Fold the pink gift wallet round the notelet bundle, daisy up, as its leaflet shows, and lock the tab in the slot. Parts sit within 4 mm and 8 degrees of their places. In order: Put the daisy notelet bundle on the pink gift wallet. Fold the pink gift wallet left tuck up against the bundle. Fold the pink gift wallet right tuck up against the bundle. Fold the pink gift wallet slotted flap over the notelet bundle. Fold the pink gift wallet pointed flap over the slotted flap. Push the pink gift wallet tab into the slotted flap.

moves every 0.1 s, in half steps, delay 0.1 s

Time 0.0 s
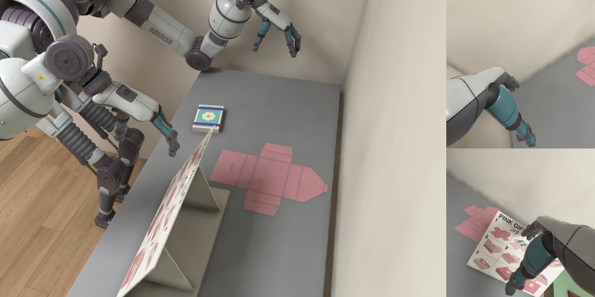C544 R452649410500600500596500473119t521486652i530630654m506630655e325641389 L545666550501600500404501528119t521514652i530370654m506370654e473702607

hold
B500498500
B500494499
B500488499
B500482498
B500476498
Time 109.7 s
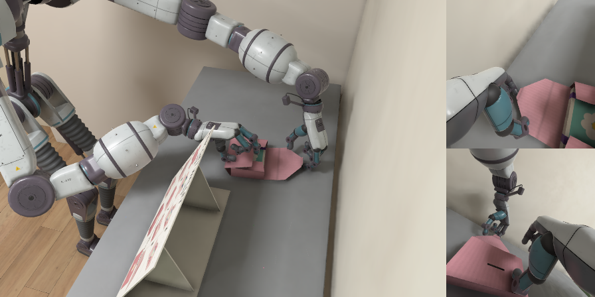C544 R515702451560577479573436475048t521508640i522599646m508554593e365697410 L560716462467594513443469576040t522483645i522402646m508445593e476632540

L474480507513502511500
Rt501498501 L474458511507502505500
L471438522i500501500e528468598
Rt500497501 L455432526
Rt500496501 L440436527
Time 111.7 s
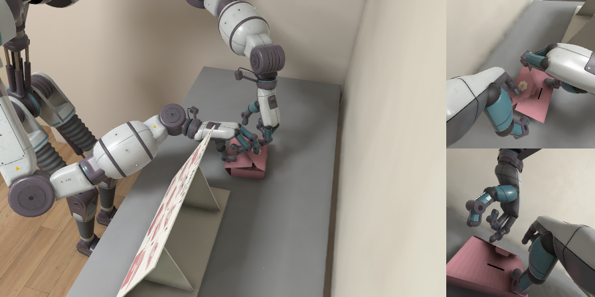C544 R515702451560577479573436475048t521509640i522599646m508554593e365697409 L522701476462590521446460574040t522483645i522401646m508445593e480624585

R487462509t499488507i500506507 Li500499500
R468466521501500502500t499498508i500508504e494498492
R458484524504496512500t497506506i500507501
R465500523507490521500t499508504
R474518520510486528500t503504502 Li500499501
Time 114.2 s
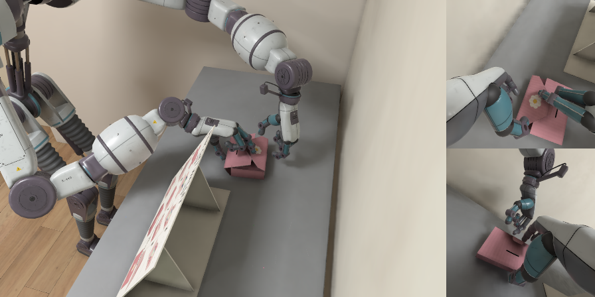C544 R508708459544589489587455479059t521504653i522613654m508554593e367695407 L534706465455585528451450571040t522483645i522400646m508445593e481624560

R499498503499500498500i499499501 L472516494
R498498501496500488500 L484506499
R498498501495500482500i500498501
R504498498i500499500
R512498496502500499500i500500499
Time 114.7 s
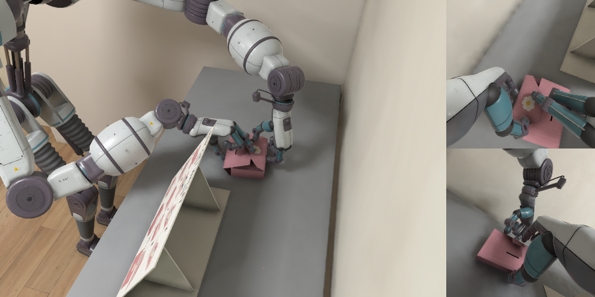C544 R508707460550585487583448480060t521503653i521612655m508554593e365697408 L530709464456585529450450571040t521483645i522401646m508445593e481627560

R514498497503500505500
R513498500501500506500 Lt501500501
R509500500t501504501
Rt501505501
Rt502505501 Lt501500500i500501500
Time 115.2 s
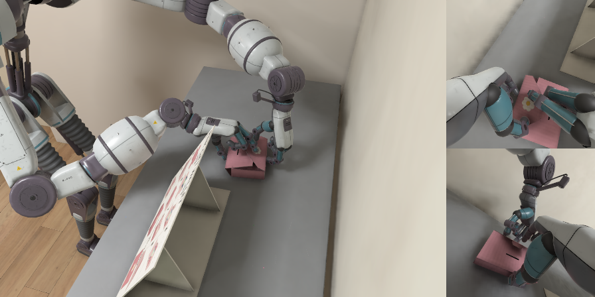C544 R510707460548587488585451479062t520501653i521612654m508554593e367696408 L530709463456585529450450571040t521483645i522400646m508445593e481627560

Rt502506500
hold
Rt502506500
Rt502505501
Lt501500500
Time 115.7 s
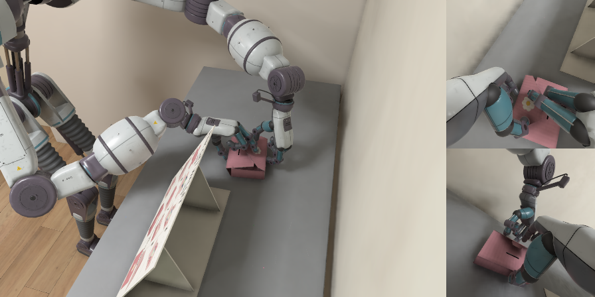C544 R510707459548587488585451479059t521504653i521612654m508554593e367696408 L530709463456585528450450571040t522483645i522400646m508445593e481627560

L498502501499500498500t502501500
R504500498 L496504502492500493500
R506500499 L496506505485500488500
L497508506485500488500t501500500i500501500
L497506506488500490500
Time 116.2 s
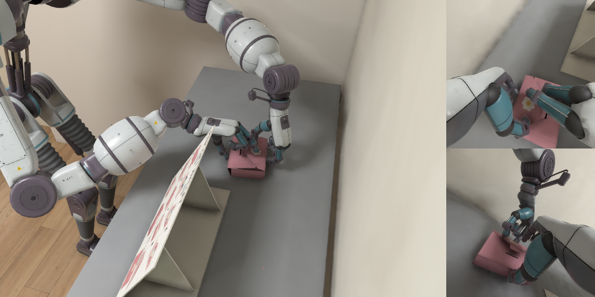C544 R511707459548587488585451479058t522505654i521612654m508554593e368696408 L530710464461589523448458574040t523484645i522401646m508445593e481628565

L496506502492500493500
Rt501502500 L498504501
Lt499500500
hold
Rt501501500
Lt499500500
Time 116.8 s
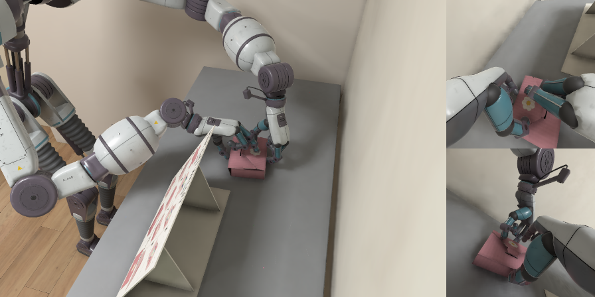C544 R511707459548587488585451479058t522505653i521612654m508554593e368696408 L530710464465592519446464576040t523483645i522401646m508445593e480629571

hold
Rt500501500 L498504501495500496500t498500500
Rt501500500 L497506504492500493500
Rt500500499 L497504504493500495500
Rt500499500
Lt499500500
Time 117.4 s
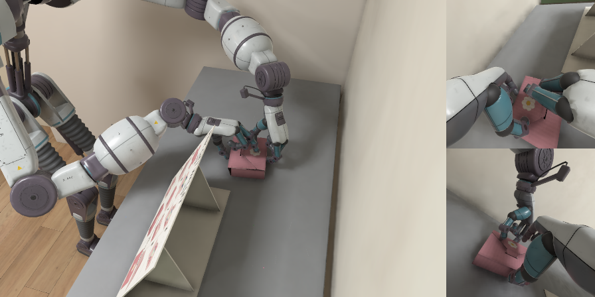C544 R511707459548587488584451479058t522505653i521612654m508554593e368696408 L529711464468594515444469577040t522483645i522401647m508445593e480630574

hold
Rt499500500
hold
hold
L499506503496500497500
L499506503495500496500
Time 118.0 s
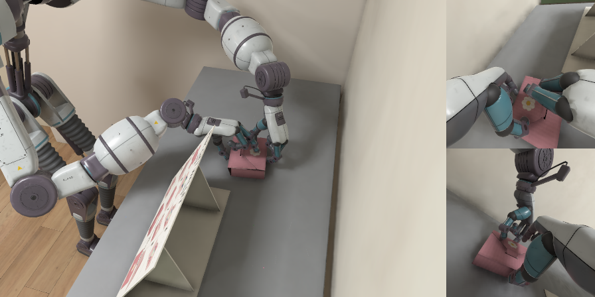C544 R511707459548587488584451479059t521504653i521612654m508554593e368696408 L529711464468594515444469577040t522483645i522401647m508445593e480630574

hold
L499506503497502499500
hold
hold
Lt498500500
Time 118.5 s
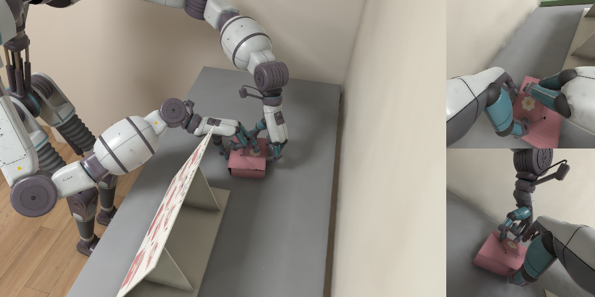C544 R511707459548587488584451479059t521504653i521612654m508554593e368696408 L529711464469594514444471578040t522483645i522401647m508445593e479630576

hold
R504500500
R508500498
R510500497 L498504501
R508500498 L498504501500500500500
R506502499 Lt499500501
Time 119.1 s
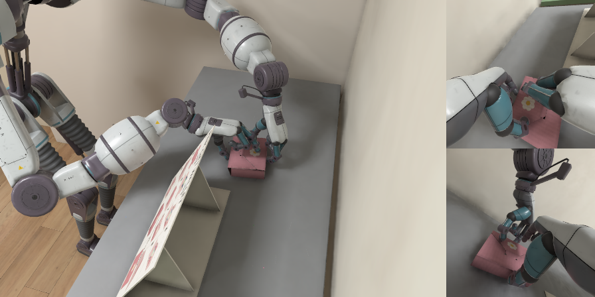C544 R512707459548587488585451479062t521501653i521612654m508554593e369696408 L529711464469594513444471577040t522483645i522400647m508445593e479630576

Rt500504501
Rt501505501 Lt499501501
Rt501506501
Rt501507501 Li501502499
Rt501508501 Lt500501500
Rt501508501
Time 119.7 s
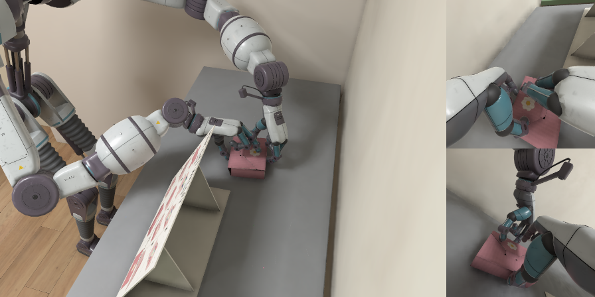C544 R513707459547587488585451479062t521500653i521612654m508554593e369696408 L529711464469594514444470577040t521483645i522400646m508445593e480630576

Rt501509500 L498504501
L498502501
hold
Rt501509501 Lt500502500
hold
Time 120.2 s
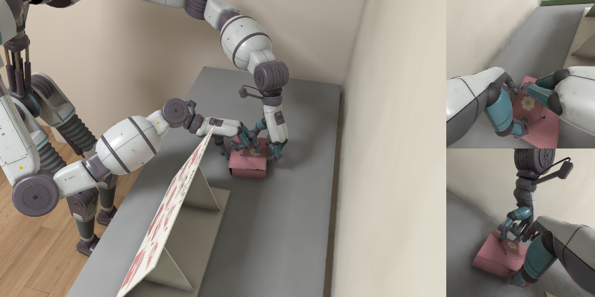C544 R513707459547587488585451479061t521502653i521612654m508554593e369696408 L529711464469594514444470577040t522483645i522400646m508445593e480630576

Li501503501
Rt502509501
Lt500501501
Rt502509501
hold
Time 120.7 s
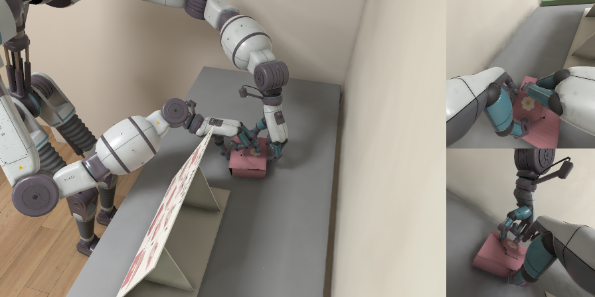C544 R513707459547587488585451479060t521503653i521612654m508554593e369696408 L529710464469594514444470577041t522483645i522400647m508445593e480630576

Rt502509501
R500500500 L498504501i501504500
Rt502510501 L500504500i501504499
R500500500
L500504500t500501500
Rt502507500 L500504500
hold
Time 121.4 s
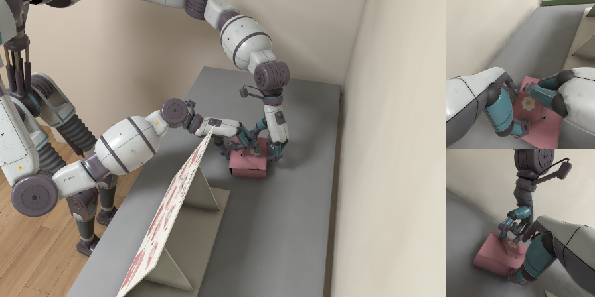C544 R512707459547587488585451479057t521506654i521612654m508554593e368696408 L530710464469594514444470577041t522484645i522401646m508445593e480630576

hold
Rt501505500 Lt500499500
L498502501
hold
Rt501504500 L497500499t499499500
hold
Lt499499500i500502500
L500502500
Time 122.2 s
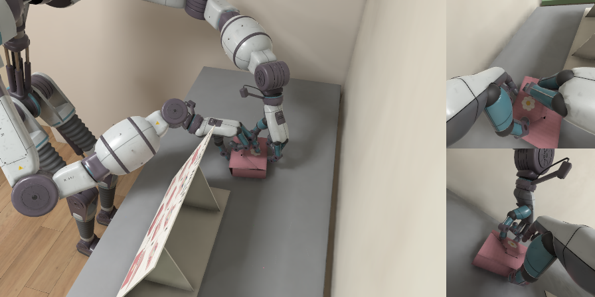C544 R512707459548587488585451479058t521505653i521612654m508554593e368696408 L530710464469594514444470577040t522484645i522401646m508445593e480630576

Rt501504501
L499500498502502504500e503492492
Rt501503501 L499500498505502504500
R503498501 L501498497504500503500t499499500
R504498500 L500500500501500502500
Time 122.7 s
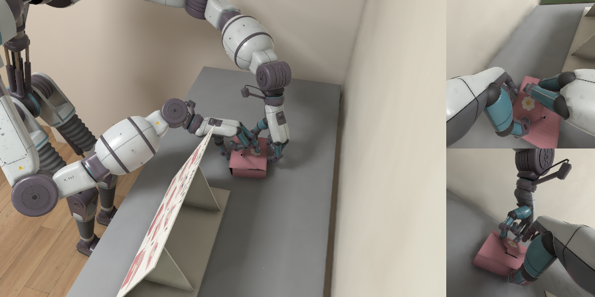C544 R512707459548587488585451479058t522505654i521612654m508554593e368696408 L530710464467593516445468577040t522483645i522400646m508445593e480629574

Rt501502500
R503500501
Rt500502499
Rt500501499 Lt500500499
Rt500501500
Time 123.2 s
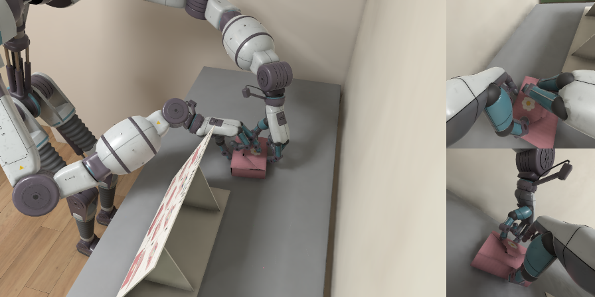C544 R513707459548587488585451479058t522505654i521612654m508554593e369696409 L530710464467593516445467577039t522483645i522401646m508445593e480628573

hold
hold
R500500500t500501500 Lt500501500
L502500499
R498500501 L506502499t500501501
Rt499501500 L511502499
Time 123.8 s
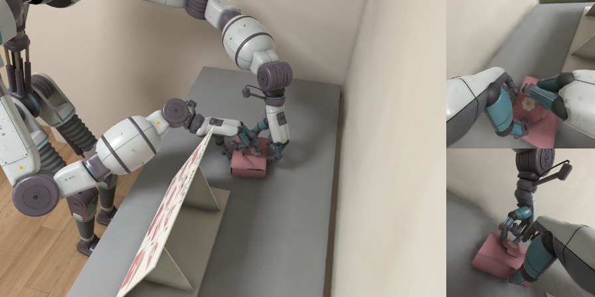C544 R513707459548587488584451479059t522504653i521612654m508554593e369696409 L530710464467593516445467577040t522483644i522401646m508445593e480629573

L512504498i500499500
Rt499499500 L510502497t500499500
Rt500499500 Li500498500
L500500500
hold
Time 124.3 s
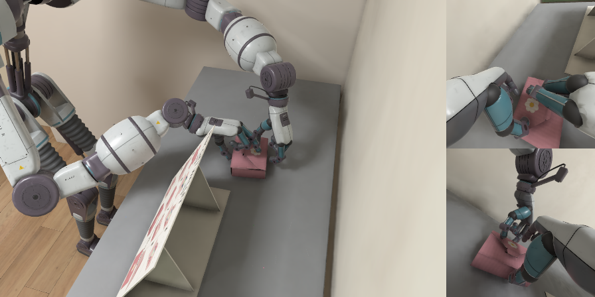C544 R513707459548587488584451479059t521504653i521612654m508554593e369696409 L532710464466593516445467577040t522484645i522402646m508445593e480629571

hold
R499500498
hold
hold
hold
R493488499e500494491 L494502501
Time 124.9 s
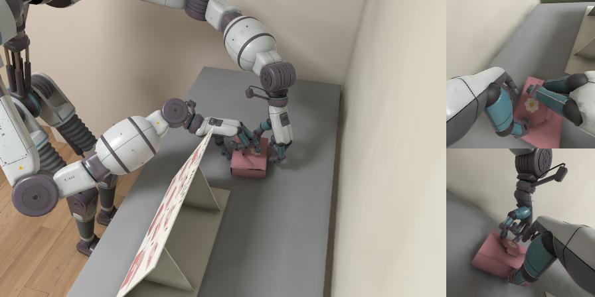C544 R513707459548587488584451479059t521504653i521612654m508554593e369696409 L532710464467593516445467577040t522483645i522401646m508445593e480629571

R487476500500502500500e500494491 L489500501
R491466500498512496500e506504515 L489500501
R498468501498524492500e512518541 L492500502
R509476500497530490500 L495500503
R517488498495532491500
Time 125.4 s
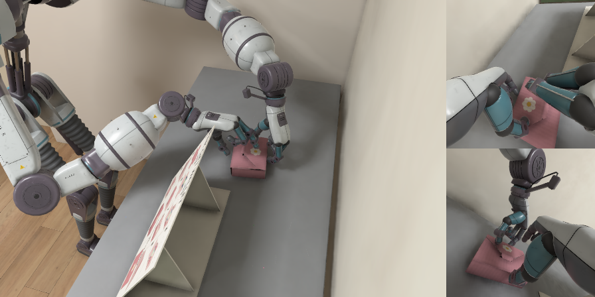C544 R511701459549585484581448472059t521504653i521612654m508554593e370697411 L530710464467593516445467577040t522483645i522401646m508445593e480629573

R526494493494530492500
R532498492494526492500
R530500493 L500502500499500498500
R522502495 L498502501496500497500
R514502497
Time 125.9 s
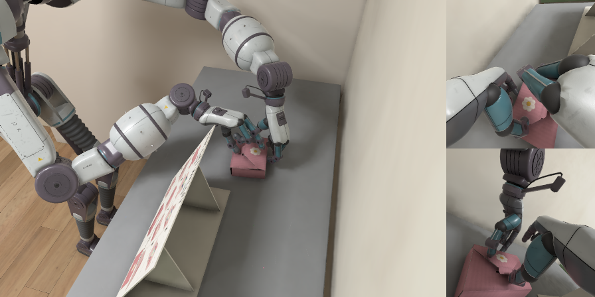C544 R517699457550581470569442457059t521504653i521612654m508554593e377700424 L530710464467593516445467577040t522483645i522400646m508445593e480629573

R511502499
hold
R504502498500502500500
hold
hold
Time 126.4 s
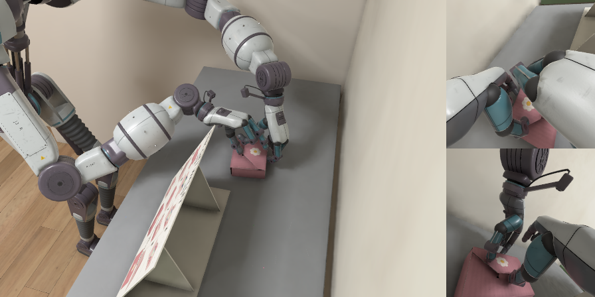C544 R520699456549581469569442457059t521504653i521612654m508554593e378700425 L530710464468593515445469577040t522483645i522400646m508445593e480629574

hold
R502502499 L502500499
L504500498503500501500i500501500
R504502500 Lt500501499
R506502499
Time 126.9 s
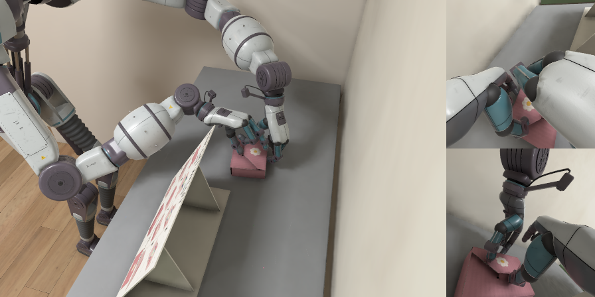C544 R520699456549581469569442457059t521504653i521612654m508554593e378700426 L530710464467593515445468577040t522483645i522401646m508445593e480629574

R506502499 Lt500501500
Lt500500501
Rt501500500
Lt500499500
R504502498499500498500
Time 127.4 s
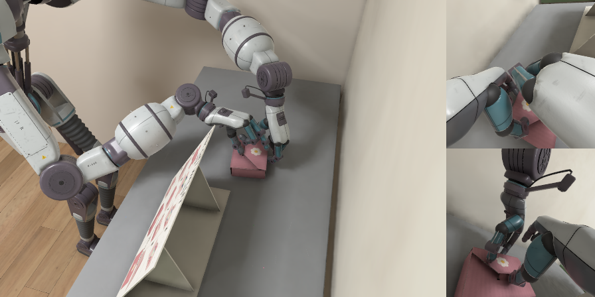C544 R521699456549582469569442457059t521504653i521612654m508554593e379700426 L530710464467593516445468577041t522484645i522401646m508445593e480629573

hold
hold
hold
L503500501
R504504500t502500501
L502500499
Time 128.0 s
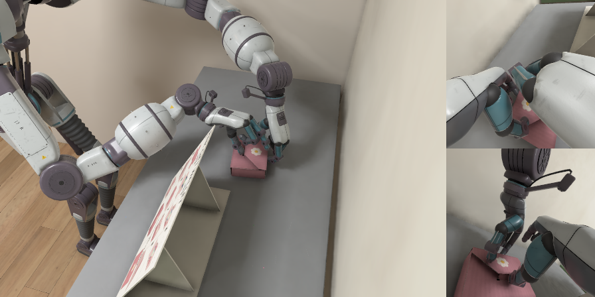C544 R521699456549581469569442457060t521503653i521612654m508554593e379700426 L530710464467593516445467577040t522483645i522401646m508445593e480629573

R504504500t502500501
R504504498
Li500500501
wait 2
R504504500t502500499 L503502501i500501500
R504502500 L504502500
